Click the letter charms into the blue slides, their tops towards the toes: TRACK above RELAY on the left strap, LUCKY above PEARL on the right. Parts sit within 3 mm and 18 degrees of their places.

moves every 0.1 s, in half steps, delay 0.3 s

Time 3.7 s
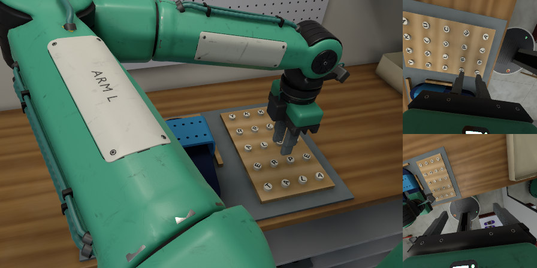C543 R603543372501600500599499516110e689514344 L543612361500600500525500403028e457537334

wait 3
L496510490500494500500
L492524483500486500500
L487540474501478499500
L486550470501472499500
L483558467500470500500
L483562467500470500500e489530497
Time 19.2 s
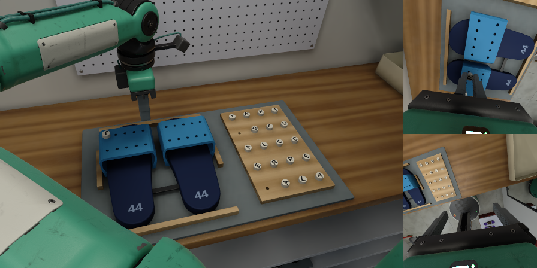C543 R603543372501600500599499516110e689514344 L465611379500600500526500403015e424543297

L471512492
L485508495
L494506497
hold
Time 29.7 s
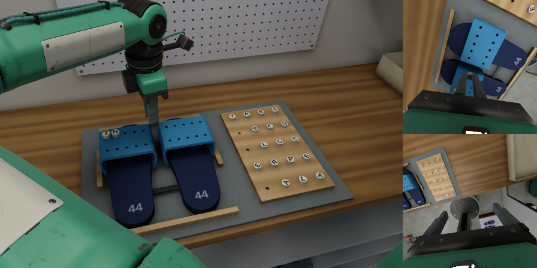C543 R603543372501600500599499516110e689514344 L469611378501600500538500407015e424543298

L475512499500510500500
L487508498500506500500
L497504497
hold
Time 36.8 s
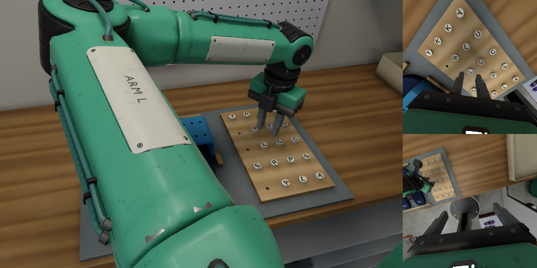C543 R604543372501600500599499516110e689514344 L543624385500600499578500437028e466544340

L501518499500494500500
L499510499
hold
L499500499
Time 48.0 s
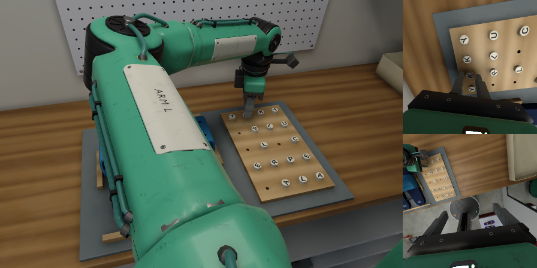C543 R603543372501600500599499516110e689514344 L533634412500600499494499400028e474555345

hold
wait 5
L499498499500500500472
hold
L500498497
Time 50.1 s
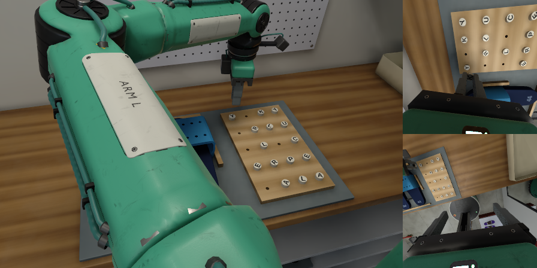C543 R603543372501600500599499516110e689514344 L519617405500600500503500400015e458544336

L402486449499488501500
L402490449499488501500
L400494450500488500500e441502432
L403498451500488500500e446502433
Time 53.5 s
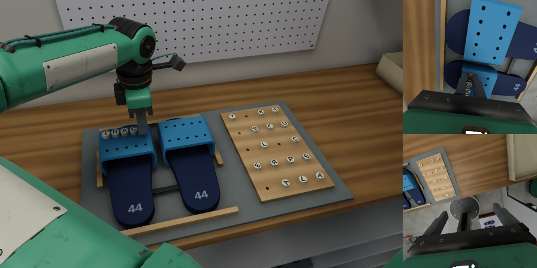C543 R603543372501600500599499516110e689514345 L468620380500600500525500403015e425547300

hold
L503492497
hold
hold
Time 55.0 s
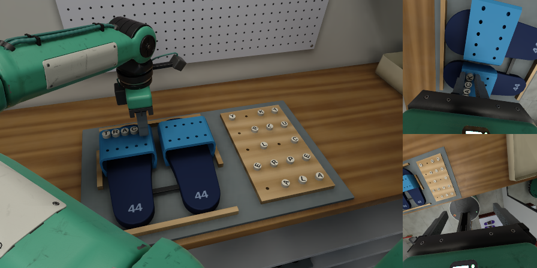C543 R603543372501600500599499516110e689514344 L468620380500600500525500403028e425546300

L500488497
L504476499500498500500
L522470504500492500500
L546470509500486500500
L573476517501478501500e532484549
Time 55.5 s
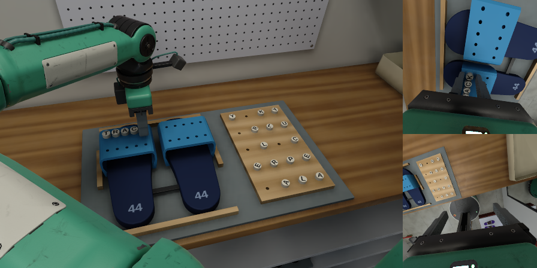C543 R603543372501600500599499516110e689514344 L468619380500600499525499403028e425546300

L594484522501472501500e541480560
L604494524500470500500
L607498524500470500500
L607504524500472500500
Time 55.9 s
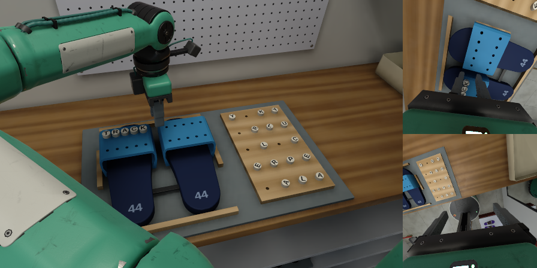C543 R603543372501600500599499516110e689514344 L479614383500600500537500407028e428544305

L607508524500472500500e565498571
L605514526501470499500e568500568
L606518527501470499500e576502568
L604526524500470500500
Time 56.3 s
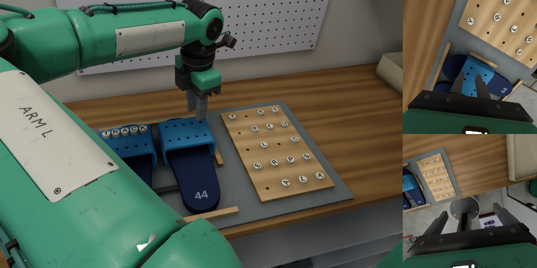C543 R603543372501600500599499516110e689514344 L501615389500600499555500417028e439542319

L600532523500470500500
L587544521501470499500
L570552517501472499500
L544554509501478499500e545526529
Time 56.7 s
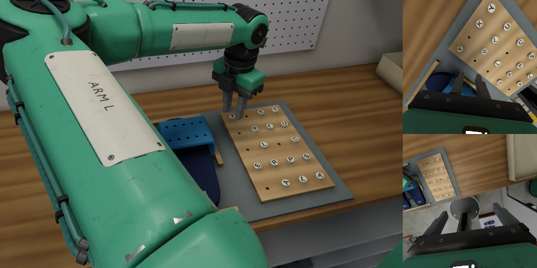C543 R603543372501600500599499516110e689514344 L523619394500600499572500431028e454542333

L522548504501482499500e525522515
L507532499501488499500
L500522497500492500500
L499510499
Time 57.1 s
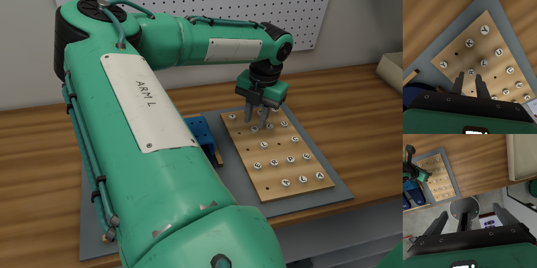C543 R604543372501600500599499516110e689514344 L536630398500600499584500445028e467548341

L499504499
hold
hold
L500498497
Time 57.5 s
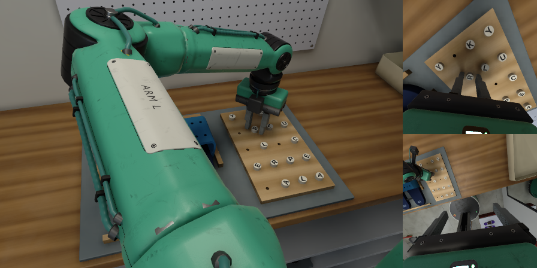C543 R604543372501600500599499516110e689513344 L537635398500600499587500450028e468551342

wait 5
L499498499500500500472
hold
hold
hold
L500492497
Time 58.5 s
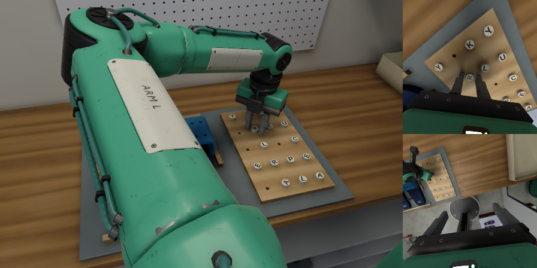C543 R604543372501600500599499516110e689513344 L537635398500600499586500450027e468551342

L500482497
L496466496500502500500
L489450494500508500500
L474438489500514500500
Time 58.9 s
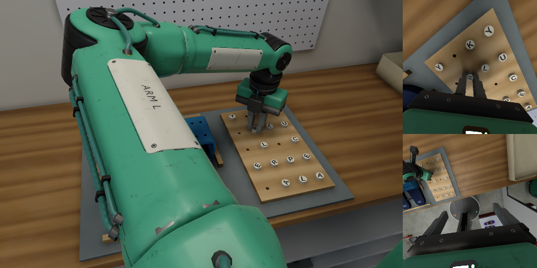C543 R603543372501600500599499516110e689513344 L537634398500600499586499450015e468550342

L451434480500520500500e457466471
L429438470500522500500e440466458
L414450462500524500500e431472449
L405462459500524500500
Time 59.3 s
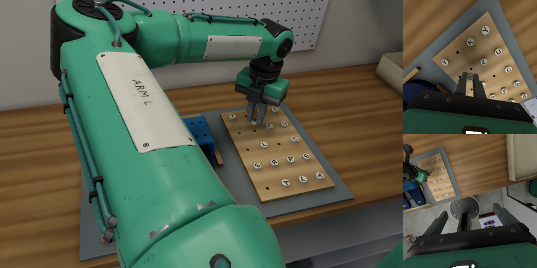C543 R604543372501600500599499516110e689513344 L535625397500600499584500445015e465546340

L404470461500524500500
L400476459500524500500
L400482459499524501500e435498432
L401488460499522501500e441500432
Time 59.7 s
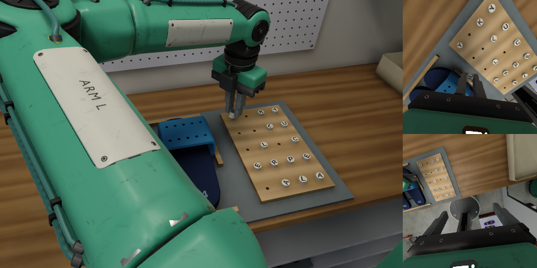C543 R603543372501600500599499516110e689514344 L518615390500600500573500432015e450540329

L400492459499522501500e442506428
L400494459500522500500e445510425
L398496457500524500500e451514426
L401498458500524500500e455514424
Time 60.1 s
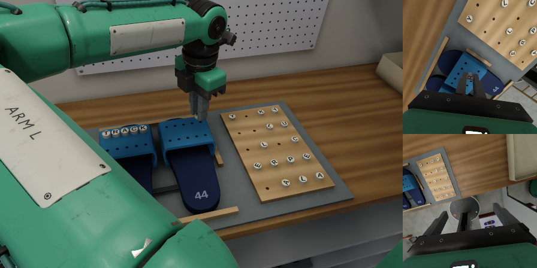C543 R603543372501600500599499516110e689514344 L497611382500600500560500420015e436540314

L401504458500524500500e461514425
L405506462499522501500
L410508464499522501500
L425510468500520500500
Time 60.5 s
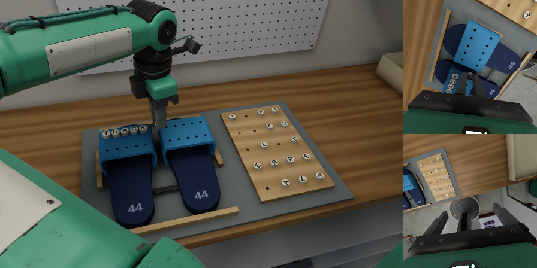C543 R603543372501600500599499516110e689514344 L476610374501600500546500411015e424542297

L442512475501516501500
L460510483501512501500
L476508489500508500500
L489506494500504500500
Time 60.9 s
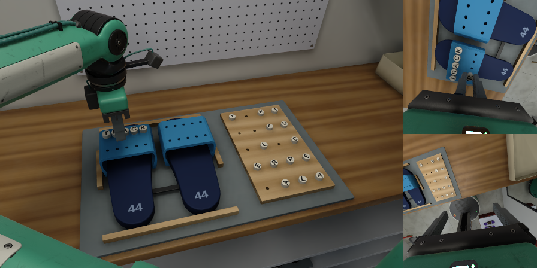C543 R603543372501600500599499516110e689514344 L457613366501600499531499405015e418546283

L497504497
hold
L503500497
hold
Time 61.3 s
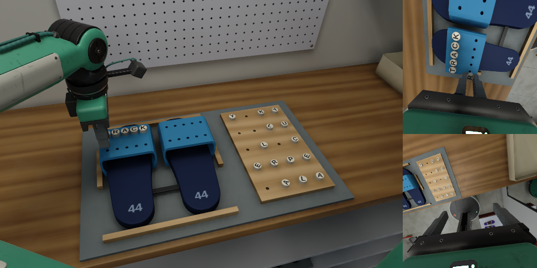C543 R603543372501600500599499516110e689514344 L451615364500600500525500403015e416548278

hold
hold
hold
hold
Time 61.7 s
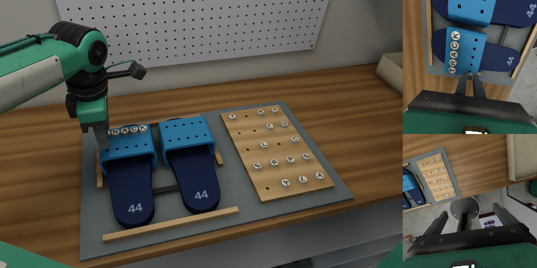C543 R603543372501600500599499516110e689514344 L451615364500600500525500403015e416548278

L503496500
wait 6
L503506497
L503516497
L503522497
L501520499e502496509
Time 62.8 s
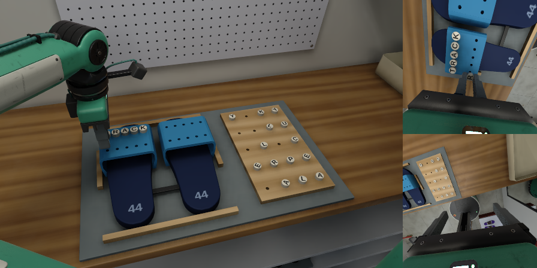C543 R603543372501600500599499516110e689514344 L451616364500600500525500403015e416548279

L501512499e502496509
L501504499
hold
hold
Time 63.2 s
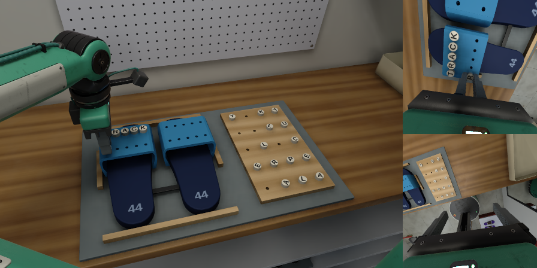C543 R603543372501600500599499516110e689514344 L451620364500600500525500403015e416548279

L501512499
L501524499
L501526499
L503522497
L503510497
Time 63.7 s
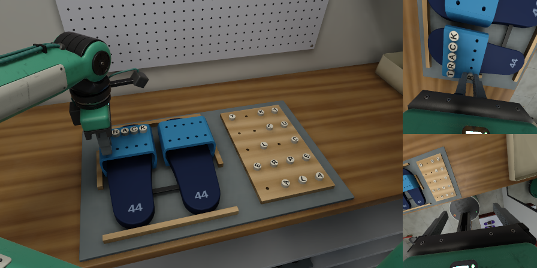C543 R603543371501600500599499516110e689514345 L451620364500600500525500403015e416548280

L503496497
L503492497
hold
hold
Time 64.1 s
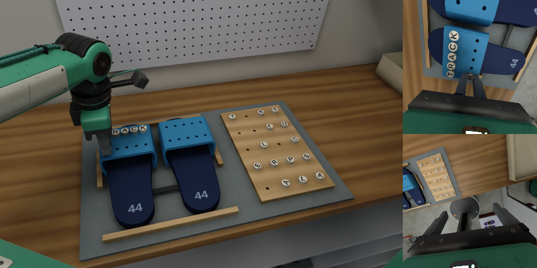C543 R603543371501600500599499516110e689514345 L451620364500600500525500403015e416548280

hold
hold
hold
hold
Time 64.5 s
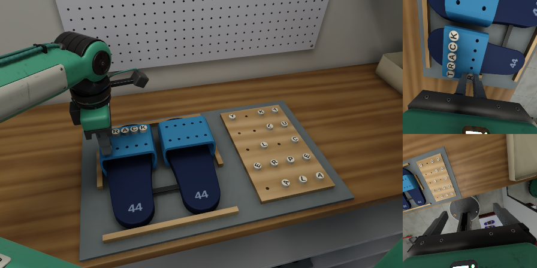C543 R603543372501600500599499516110e689514344 L451620364500600500525500403015e416548279

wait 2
L501498499
L503500500
L504500499
L504500499500502500513
hold
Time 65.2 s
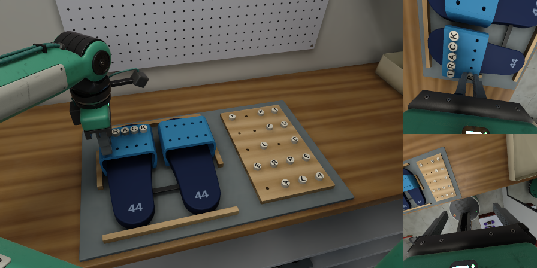C543 R603543372501600500599499516110e689514344 L451620364500600500525500403015e416549280

L503500497500500500500
hold
L500496497
L501486499
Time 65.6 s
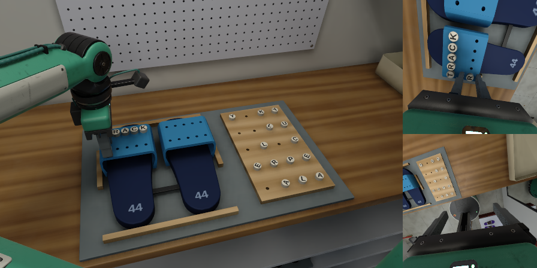C543 R603543372501600500599499516110e689514344 L451620364500600500525500403028e416549280

L506476497
L524472500500494500500
L548472499500486500500
L576480500500480500500e514482539
L595486500500478500500e519480550
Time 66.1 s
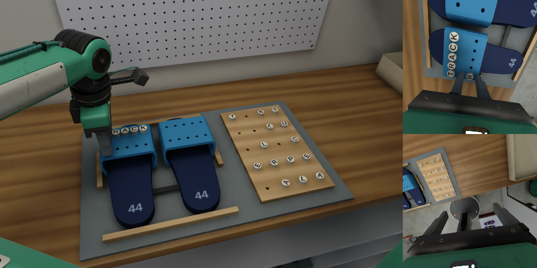C543 R603543372501600500599499516110e689514345 L452617364500600500525500403028e416548280

L606492500499476501500e524484562
L610498502500474500500e528486566
L612502501500474500500
L610504502500474500500
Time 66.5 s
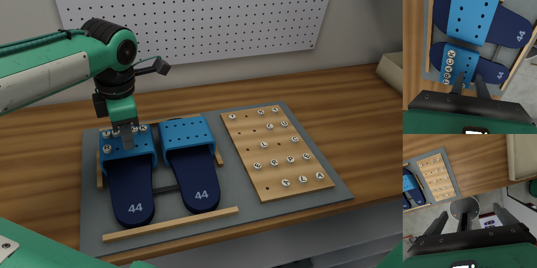C543 R603543372501600500599499516110e689514345 L468614364500600500539500408028e420544289

L612508501500474500500
L609512500500474500500e550492579
L609514500501474499500e556494579
L610518502501474499500e558498577
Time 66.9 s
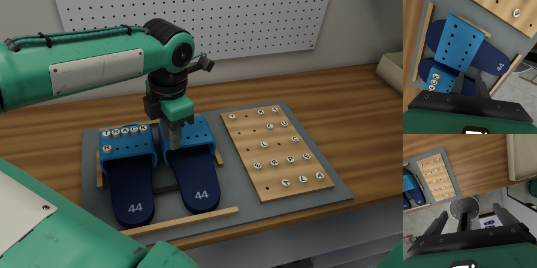C543 R603543372501600500599499516110e689514344 L491615365499600500556500417028e427542304

L608524502501474499500e563506578
L603532500500474500500e566510575
L591540501500474500500e564522566
L578546502501476499500e560524556
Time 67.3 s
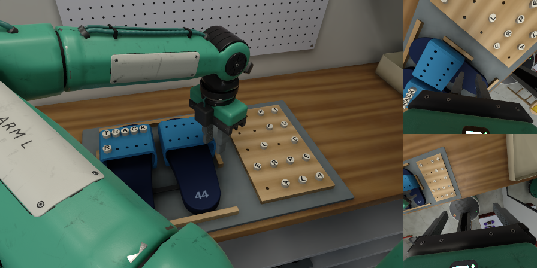C543 R603543372501600500599499516110e689514344 L511618366500600500569500427028e436541316

L554548499501480499500
L527544497500484500500
L509534498499490499500
L501522499500494497500
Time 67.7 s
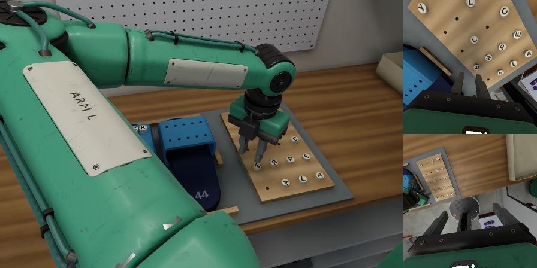C543 R603543372501600500599499516110e689514344 L531626366500600500581500441028e450544330

L499510499
L500504497
hold
hold
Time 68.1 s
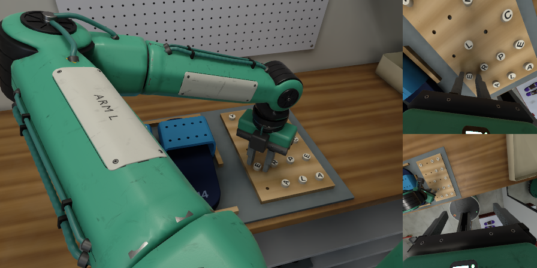C543 R603543372501600500599499516110e689514344 L535634366500600499586499448028e453549333

L499498499
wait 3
L499500499
L497500497
hold
hold
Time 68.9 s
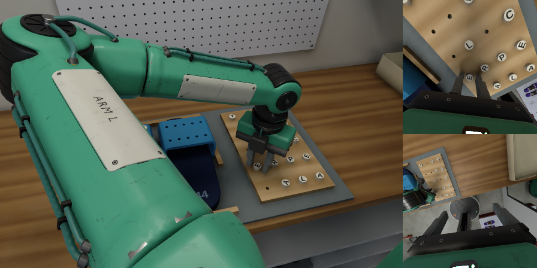C543 R603543372501600500599499516110e689514344 L535635366501600500586499448028e453549333

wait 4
L499498499501500501472
hold
hold
hold
